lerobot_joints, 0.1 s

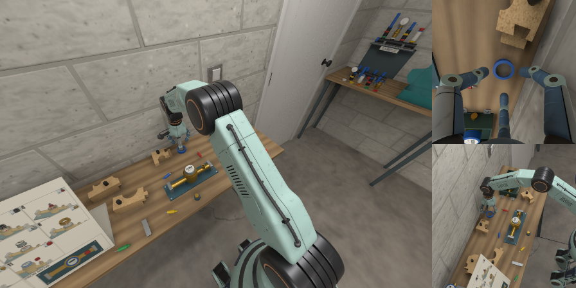R joints 1 42 71 0 55 19, 613 -13 58, 6 -1 -100, 94 -35 5, 61, tips 0 -38 146, 33 19 146, -33 19 146. Torso joints 266. Base. Camera 38 164 655, 56 -40 -73, -58 -81 0
{"j1.pos": 1.1, "j2.pos": 42.3, "j3.pos": 71.0, "j4.pos": -0.1, "j5.pos": 55.2, "j6.pos": 19.2, "grip.pos": 43, "thumb_x.pos": 0.0, "thumb_y.pos": -38.2, "thumb_z.pos": 146.4, "index_x.pos": 33.2, "index_y.pos": 19.1, "index_z.pos": 146.1, "middle_x.pos": -33.2, "middle_y.pos": 19.4, "middle_z.pos": 146.1, "t1.pos": 265.9, "forward.pos": 0.0, "left.pos": 0.0, "turn_left.pos": 0.0}

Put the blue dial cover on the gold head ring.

{"j1.pos": 1.1, "j2.pos": 42.8, "j3.pos": 71.1, "j4.pos": -0.1, "j5.pos": 54.6, "j6.pos": 19.3, "grip.pos": 43, "thumb_x.pos": 0.0, "thumb_y.pos": -38.0, "thumb_z.pos": 146.4, "index_x.pos": 33.3, "index_y.pos": 19.3, "index_z.pos": 146.0, "middle_x.pos": -32.9, "middle_y.pos": 20.1, "middle_z.pos": 146.1, "t1.pos": 265.9, "forward.pos": 0.1, "left.pos": 0.0, "turn_left.pos": 0.0}
